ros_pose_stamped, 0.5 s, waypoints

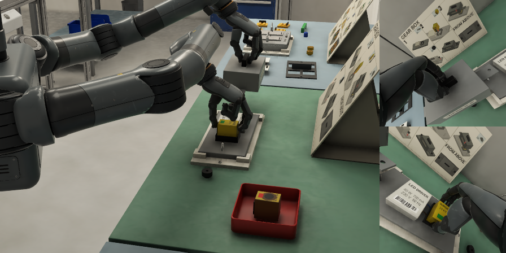R 594 122 68, 0 0 -100, 92 -40 0, 52, tips 16 11 124, 27 79 125, 6 79 125, -14 42 57. L 710 378 161, 0 0 -100, -91 42 0, 8, tips 17 -34 123, 25 -59 124, 6 -59 124, -14 -43 57. Base. Camera 237 -1214 666, 17 90 -40, 98 -19 -1
right_pose: {position: {x: 0.5939, y: 0.1219, z: 0.0679}, orientation: {x: 0.837, y: 0.547, z: 0.002, w: 0.001}}
right_gripper: {position: 0.0519}
right_thumb: {thumb_x: 0.0162, thumb_y: 0.0109, thumb_z: 0.1236}
right_index: {index_x: 0.0265, index_y: 0.0795, index_z: 0.1247}
right_middle: {middle_x: 0.0056, middle_y: 0.0793, middle_z: 0.1249}
right_ring: {ring_x: -0.0135, ring_y: 0.0423, ring_z: 0.0565}
left_pose: {position: {x: 0.7098, y: 0.3784, z: 0.1606}, orientation: {x: 0.541, y: -0.841, z: 0.002, w: 0.001}}
left_gripper: {position: 0.0083}
left_thumb: {thumb_x: 0.0168, thumb_y: -0.0339, thumb_z: 0.1228}
left_index: {index_x: 0.0245, index_y: -0.0586, index_z: 0.1244}
left_middle: {middle_x: 0.0056, middle_y: -0.0587, middle_z: 0.1244}
left_ring: {ring_x: -0.0136, ring_y: -0.0430, ring_z: 0.0566}
base: {forward: 0.0000, left: 0.0000, turn_left: 0.000}

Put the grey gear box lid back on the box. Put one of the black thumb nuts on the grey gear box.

right_pose: {position: {x: 0.5587, y: 0.0631, z: 0.0941}, orientation: {x: 0.854, y: 0.521, z: 0.002, w: 0.001}}
right_gripper: {position: 0.0630}
right_thumb: {thumb_x: 0.0164, thumb_y: 0.0072, thumb_z: 0.1236}
right_index: {index_x: 0.0274, index_y: 0.0862, index_z: 0.1247}
right_middle: {middle_x: 0.0056, middle_y: 0.0870, middle_z: 0.1249}
right_ring: {ring_x: -0.0133, ring_y: 0.0405, ring_z: 0.0655}
left_pose: {position: {x: 0.6690, y: 0.2903, z: 0.1634}, orientation: {x: 0.541, y: -0.841, z: 0.002, w: 0.001}}
left_gripper: {position: 0.0000}
left_thumb: {thumb_x: 0.0198, thumb_y: -0.0558, thumb_z: 0.1139}
left_index: {index_x: 0.0236, index_y: -0.0462, index_z: 0.1196}
left_middle: {middle_x: 0.0056, middle_y: -0.0483, middle_z: 0.1194}
left_ring: {ring_x: -0.0135, ring_y: -0.0431, ring_z: 0.0566}
base: {forward: 0.0000, left: 0.0000, turn_left: 0.001}
